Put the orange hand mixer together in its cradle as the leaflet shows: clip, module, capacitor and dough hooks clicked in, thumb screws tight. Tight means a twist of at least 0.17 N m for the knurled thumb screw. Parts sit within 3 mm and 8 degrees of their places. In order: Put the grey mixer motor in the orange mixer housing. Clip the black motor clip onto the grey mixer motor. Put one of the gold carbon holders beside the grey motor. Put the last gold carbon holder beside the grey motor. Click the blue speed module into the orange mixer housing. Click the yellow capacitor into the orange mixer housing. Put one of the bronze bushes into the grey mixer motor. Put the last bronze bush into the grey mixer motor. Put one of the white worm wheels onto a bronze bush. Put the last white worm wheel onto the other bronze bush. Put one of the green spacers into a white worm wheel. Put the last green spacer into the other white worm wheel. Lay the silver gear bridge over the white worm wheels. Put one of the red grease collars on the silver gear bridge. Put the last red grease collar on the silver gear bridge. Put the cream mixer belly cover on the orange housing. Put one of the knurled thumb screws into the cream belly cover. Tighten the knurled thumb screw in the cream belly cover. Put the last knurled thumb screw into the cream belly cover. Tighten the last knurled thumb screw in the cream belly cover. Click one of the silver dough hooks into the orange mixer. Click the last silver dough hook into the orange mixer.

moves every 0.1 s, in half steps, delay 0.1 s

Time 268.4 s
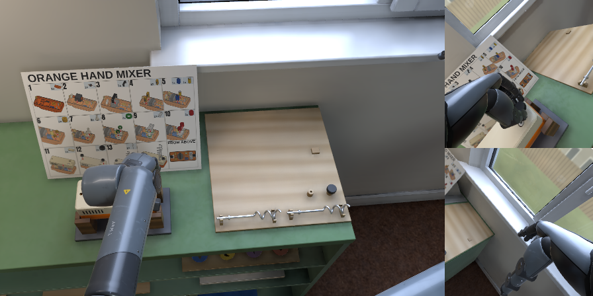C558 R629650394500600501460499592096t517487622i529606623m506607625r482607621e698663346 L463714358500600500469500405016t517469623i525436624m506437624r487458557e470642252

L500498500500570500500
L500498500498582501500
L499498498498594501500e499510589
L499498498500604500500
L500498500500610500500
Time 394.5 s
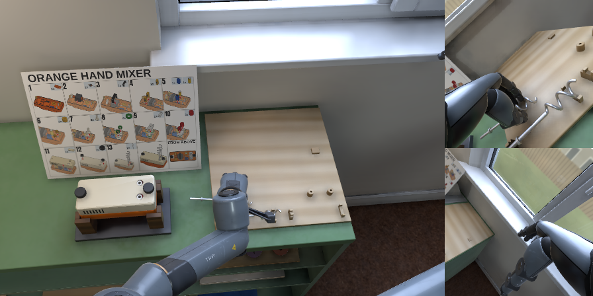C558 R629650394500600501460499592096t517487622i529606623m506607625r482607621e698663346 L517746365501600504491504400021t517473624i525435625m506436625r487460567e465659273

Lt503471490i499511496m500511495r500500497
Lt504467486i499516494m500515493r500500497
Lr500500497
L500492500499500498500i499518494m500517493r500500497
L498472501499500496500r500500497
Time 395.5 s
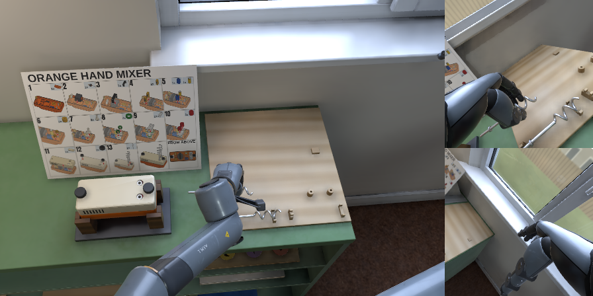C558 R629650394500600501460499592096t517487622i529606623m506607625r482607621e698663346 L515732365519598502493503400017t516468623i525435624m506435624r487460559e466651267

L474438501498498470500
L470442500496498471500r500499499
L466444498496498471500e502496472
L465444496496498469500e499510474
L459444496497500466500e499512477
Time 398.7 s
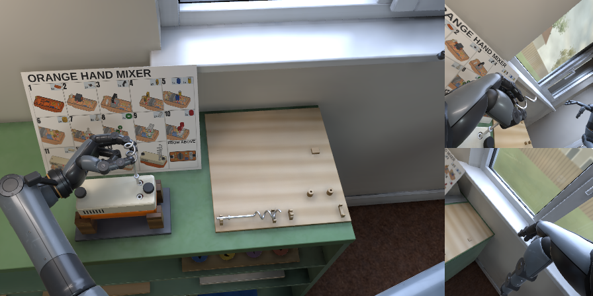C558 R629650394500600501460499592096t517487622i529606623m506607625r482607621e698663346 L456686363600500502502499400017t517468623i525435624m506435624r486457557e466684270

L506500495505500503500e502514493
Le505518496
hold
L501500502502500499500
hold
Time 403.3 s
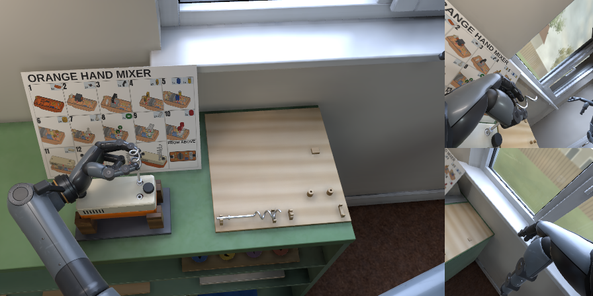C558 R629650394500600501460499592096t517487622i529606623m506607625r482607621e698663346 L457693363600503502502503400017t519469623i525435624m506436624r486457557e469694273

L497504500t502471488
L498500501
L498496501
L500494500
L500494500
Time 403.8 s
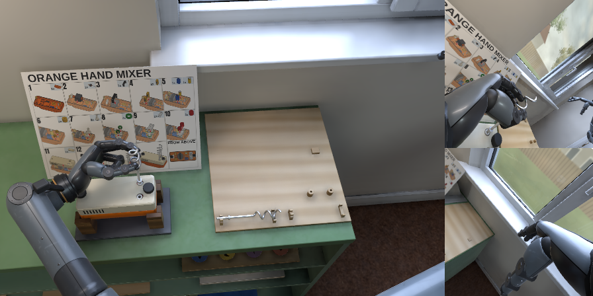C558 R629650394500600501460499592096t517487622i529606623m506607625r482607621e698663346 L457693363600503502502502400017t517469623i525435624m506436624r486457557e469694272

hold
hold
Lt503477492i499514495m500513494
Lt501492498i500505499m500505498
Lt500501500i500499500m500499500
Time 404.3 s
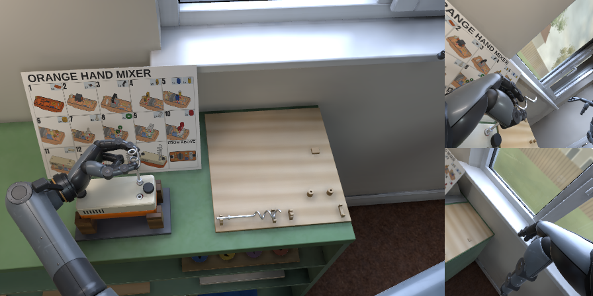C558 R628650394500600501460499592096t517487622i529606623m506607625r482607621e698663346 L457692363600503502502502400017t517469623i525435624m506436624r486457557e469694272

Li500498500
Lt500501500i500498500m500498500
Lt500501500i500498500m500498500
Lt501506500i501495500m500494500r500501501
Lt501508500i501493500m500494500r500501505
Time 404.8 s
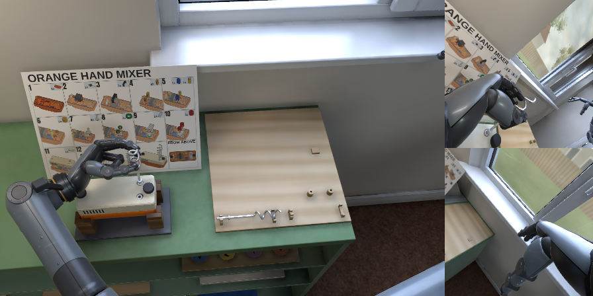C558 R629650394500600501460499592096t517487622i529606623m506607625r482607621e698663346 L457692363600503502502502400023t516472623i525432624m506433624r486457557e469694272

Lt500506500i500496500r500503507
Lt500503500r500502507
L499496498r500501505
L490484498
L480466499
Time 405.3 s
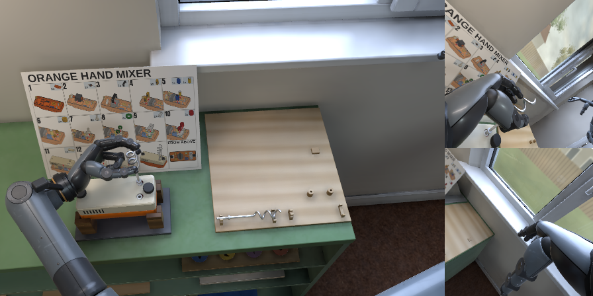C558 R629650394500600501460499592096t517487622i529606623m506607625r482607621e698663346 L457692363600503502502502400036t517479623i526427624m506427624r487460565e469693272

L479450500501508507500r500500501
L483440502500518516500
L500434503501524523500
L518434500503526524500
L537438497503528524500
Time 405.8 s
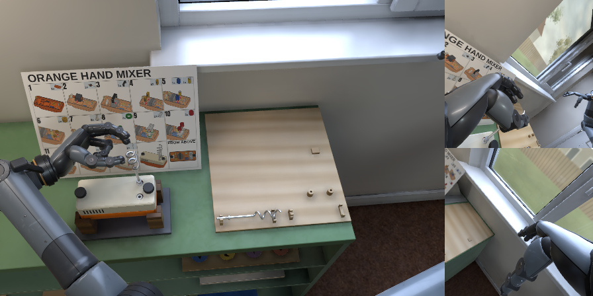C558 R628650394500600501460499592096t517487622i529606623m506607625r482607621e698663346 L453679363599513491491502400036t517479623i526427624m506427624r487460567e468682283

L550444496506528524500
L561454497507526526500e498482501
L571468496507526526500e496492490
L581488495508524525500
L585508494511522525500
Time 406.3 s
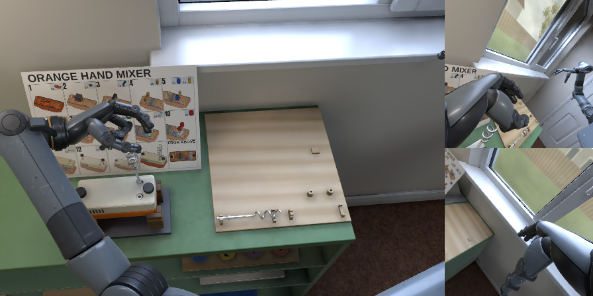C558 R629650394500600501460499592096t517487622i529606623m506607625r482607621e698663346 L467666361588536469466502406036t517479623i526427624m506427624r487460567e469675287

L587524493514520528500
L587534493515518526500
L588544491517514528500
L588552491518508529500
L587556490519502531500
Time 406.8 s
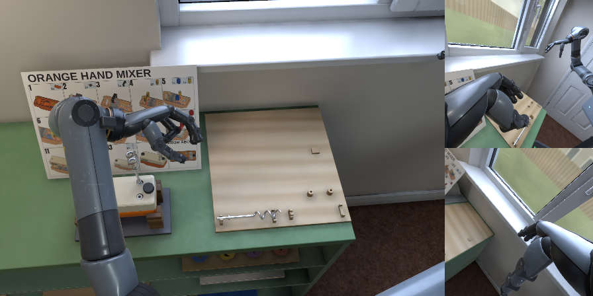C558 R629650394500600501460499592096t517487622i529606623m506607625r482607621e698663346 L489674359569561461449502414036t517479623i526427624m506427624r487460567e467681280

L587558487519498531500e494514444
L583558488518492529500e494506442
L581558490518486527500
L577556491517482528500
L571554490515480526500
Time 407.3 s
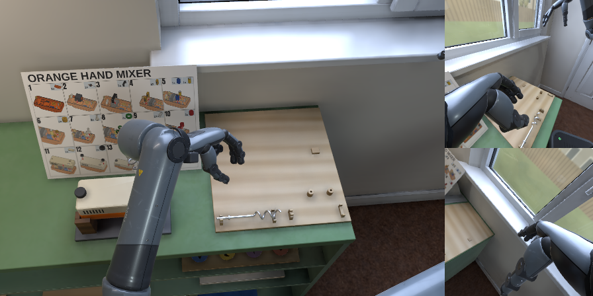C558 R629650394500600501460499592096t517487622i529606623m506607625r482607621e698663346 L512690357549583475452502412036t517479623i526427624m506427624r487460567e466685266

L569552490514476525500
L561548491511476522500
L543536494507482517500
L523524499504488510500
L513516499504490507500
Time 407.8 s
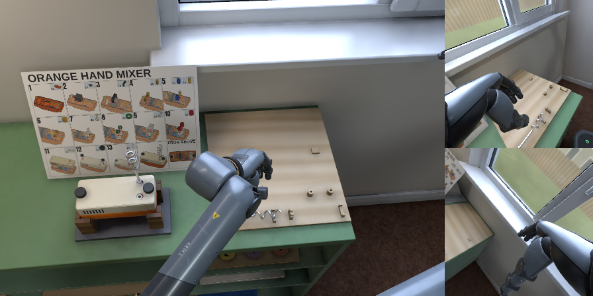C558 R629650394500600501460499592096t517487622i529606623m506607625r482607621e698663346 L528703355532594492468502405036t517479623i526427624m506427624r487460567e465682257

L511518498502492506500
L519518497504498507500e516576518
L517516498504496507500e550664541
L511514504504492507500e588698558
L505512506504492507500e623684565
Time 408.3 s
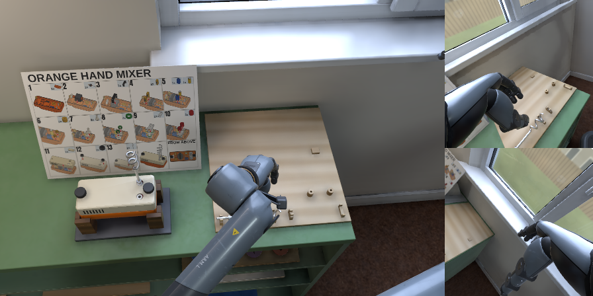C558 R629650394500600501460499592096t517487622i529606623m506607625r482607621e698663346 L532708354527596496474504404036t517479623i526427624m506427624r487460567e470698261

L503512500500492506500e649656566
L502514496498492504500e643612553
L505516496500492506500e619572539
L505514496498494507500e599546530
L506514498498496507500e579530521
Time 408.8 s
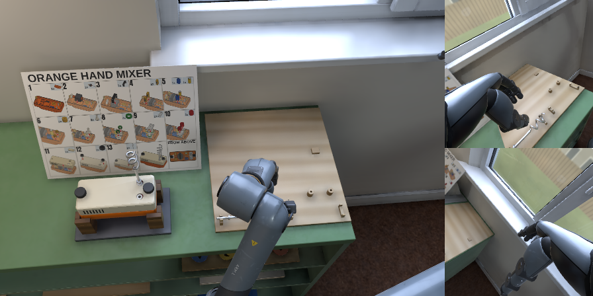C558 R629650394500600501460499592096t517487622i529606623m506607625r482607621e698663346 L533712355523597500481504402036t517479623i526427624m506427624r487460567e504734274

L507514499500496506500e562520510
L506514498500494506500e548516503
L507528499501488510500e550518488
L510548499502480517500e544518462
L510560496500474521500e507512441
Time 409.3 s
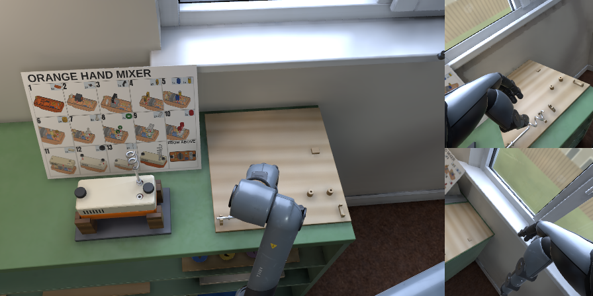C558 R629650394500600501460499592096t517487622i529606623m506607625r482607621e698663346 L534716354517599501488503401036t517479623i526427624m506427624r487460567e521740276

L506562498501472523500e490506440
L503558500502478517500e502506451
L501548502501486510500
L500530500500494506500
hold
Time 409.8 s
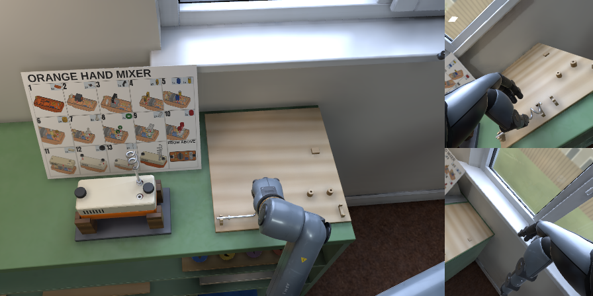C558 R629650394500600501460499592096t517487622i529606623m506607625r482607621e698663346 L535732354500600504508504400036t517479623i526427624m506427624r487460567e523743263

hold
L500500500
hold
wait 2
L500516500
L502532499500500497500
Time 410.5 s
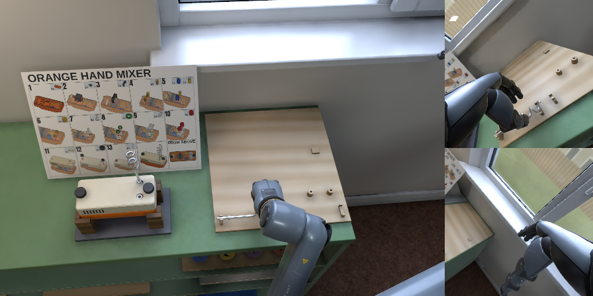C558 R629650394500600501460499592096t517487622i529606623m506607625r482607621e698663346 L535733354499600503509504400036t517479623i526427624m506427624r487460567e522743261

L502538499
L501534502
L501530502
L500526500
L500516500
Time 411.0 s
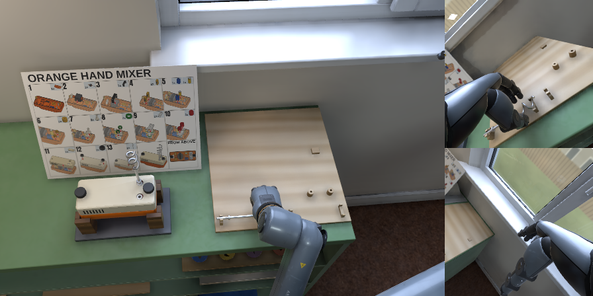C558 R629650394500600501460499592096t517487622i529606623m506607625r482607621e698663346 L535742354501600503509503400036t517479623i526427624m506427624r487460567e523743255

hold
hold
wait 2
Lt500495500i500504500m500505500
Lt500489500i499510500m500511500
Lt500489500i499511500m500511500
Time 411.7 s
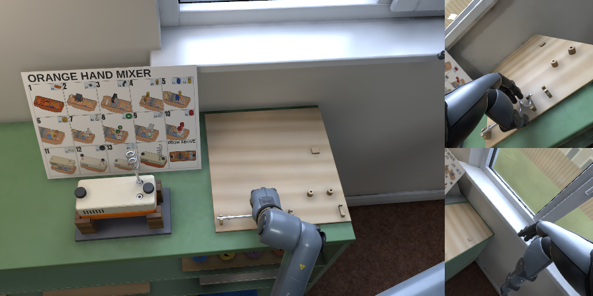C558 R629650394500600501460499592096t517487622i529606623m506607625r482607621e698663346 L535744354500600504509503400031t517477623i526429624m506430624r487460567e523743253

Lt501493499i500503500m500503499r500500499
Lt502481494i499507497m500507496r500500497
Lt504469487i499513495m500513493
L499488498500502500500t504469486i499516494m500516493r500500497
L497470500500502497500t504469486i499517494m500517493r500500497
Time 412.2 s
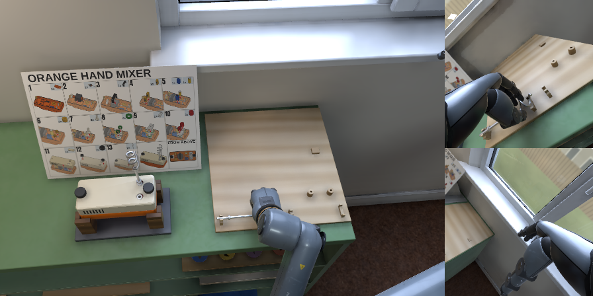C558 R629650394500600501460499592096t517487622i529606623m506607625r482607621e698663346 L535744354500600503509503400017t517469623i525435624m506435624r487460564e523743253

L488452495501506489500r500500497
L474442488500512479500t504470487r500500497
L461436483499516472500r500500497e519504537
L453434480499518469500e549506561
L452432479499518466500r500499498e528500568
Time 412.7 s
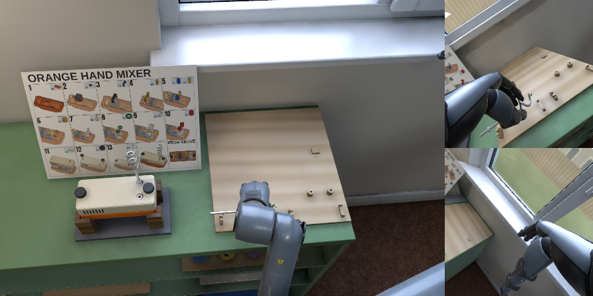C558 R628650394500600501460499592096t517487622i529606623m506607625r482607621e698663346 L529730351518598503499503400017t517468623i525435624m506435624r487460559e524743260

L452434479497516466500e470488556
L446430478495512464500e429480541
L442428476495508464500r500499499e416476526
L442428476495502461500e414472512
L445428477495496461500e417470496
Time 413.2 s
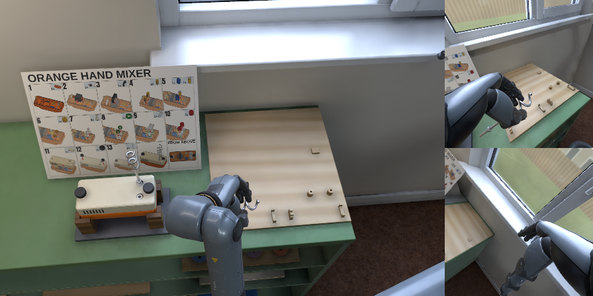C558 R628650394500600501460499592096t517487622i529606623m506607625r482607621e698663346 L517711345549587497489503401017t517468623i525435624m506435624r487458557e517740273

L445432479495492464500e425468484
L444436482495486464500e435470475
L444442485498482464500e444472467
L444450488501480467500e453476459
L444456491500476470500e461476452
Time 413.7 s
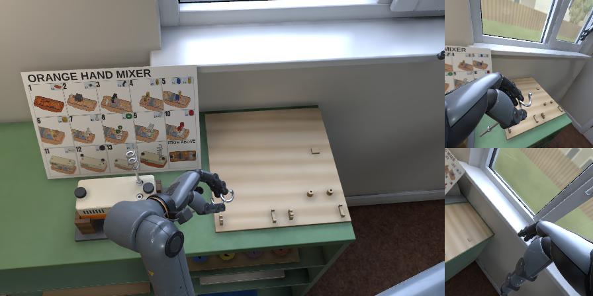C558 R629650394500600501460499592096t517487622i529606623m506607625r482607621e698663346 L502693340575567502501502400017t517468623i525435624m506435624r487458557e498732268

L445460495502474472500e472480453
L448468498503472473500e489492470
L449472502504470475500
L450478507506470476500
L450484510507470478500
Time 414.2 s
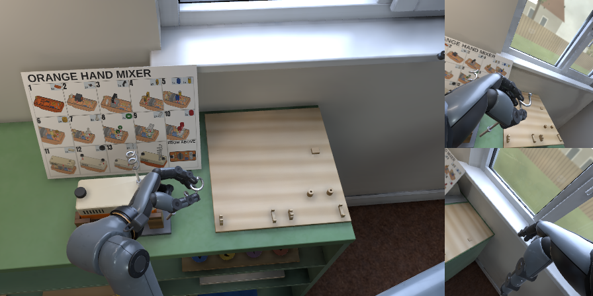C558 R629650394500600501460499592096t517487622i529606623m506607625r482607621e698663346 L488683341585546524527501404017t517468623i525435624m506435624r487458557e492728259

L451490511507468481500
L454494511507468481500
L455496513510468481500
L458498516511468482500
L459500517512466484500
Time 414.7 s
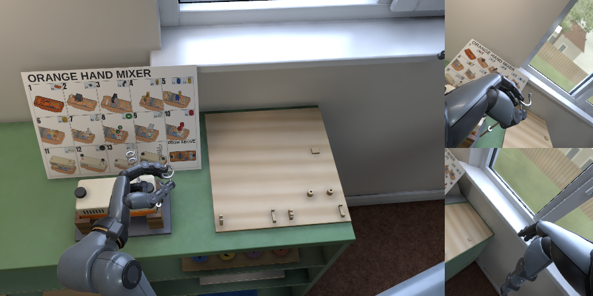C558 R629650394500600501460499592096t517487622i529606623m506607625r482607621e698663346 L475680345581527551553500415017t517468623i525435624m506435624r487458557e497732258

L461500516512466484500
L462502515511466485500
L464504516512466487500
L465508515515466487500
L467512513516466488500e555522521
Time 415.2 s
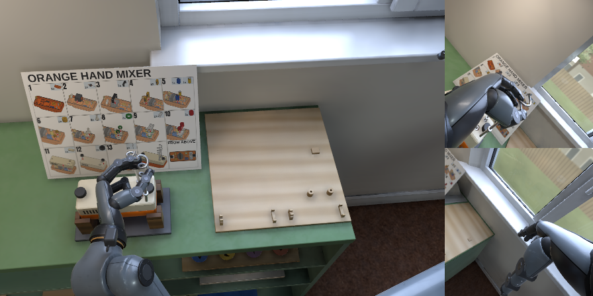C558 R629650394500600501460499592096t517487622i529606623m506607625r482607621e698663346 L464680350564510577577500436017t517468623i525435624m506435624r487458557e506737260

L472520514513472491500e549518510
L482528510509482495500e531510486
L491526505503490497500e516506475
L497512500502496499500e505502485
L499502498
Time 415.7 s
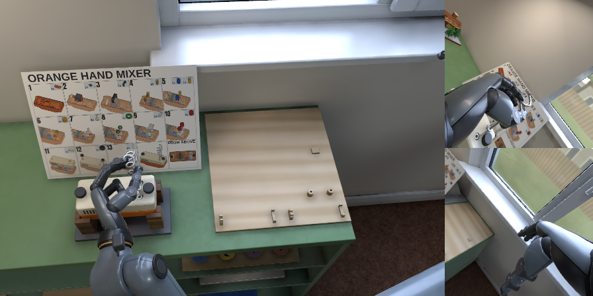C558 R629650394500600501460499592096t517487622i529606623m506607625r482607621e698663346 L458685353549500587587499451017t517468623i525435624m506435624r487458557e516741259

hold
hold
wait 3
L500502497501500502500
L499504496501498504500
L499504496
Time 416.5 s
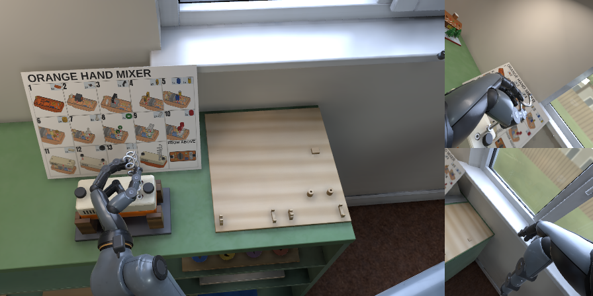C558 R629650394500600501460499592096t517487622i529606623m506607625r482607621e698663346 L458686353548500587587500452017t517468623i525435624m506435624r487458557e516741258

L500502497501500502500
hold
hold
L500500500
hold
Lt503470487i499518494r500499499
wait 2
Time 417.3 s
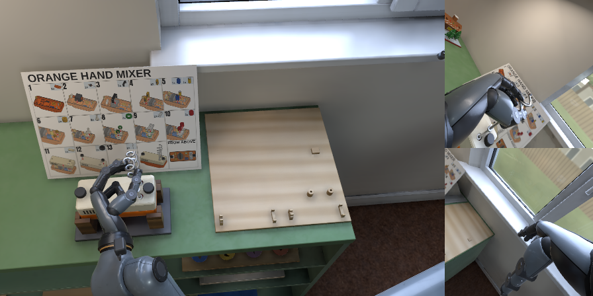C558 R629650394500600501460499592096t517487622i529606623m506607625r482607621e698663346 L457686352548500588588502452017t517468623i525435624m506435624r487458557e517741257

hold
L500502500501498502500
hold
L502504499501500502500
hold
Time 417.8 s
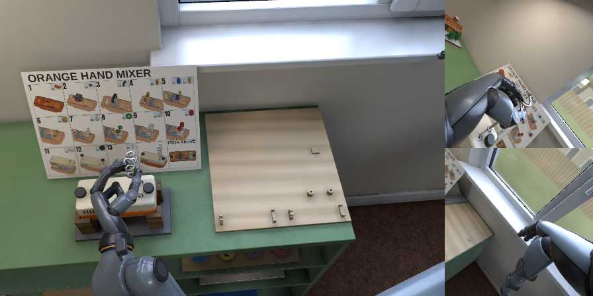C558 R629650394500600501460499592096t517487622i529606623m506607625r482607621e698663346 L457687352547500588588503453017t516469623i525435624m506435624r486457556e518741257

L499504498
hold
L500504500e494498487
L500506500e491496478
L500508500e491496478
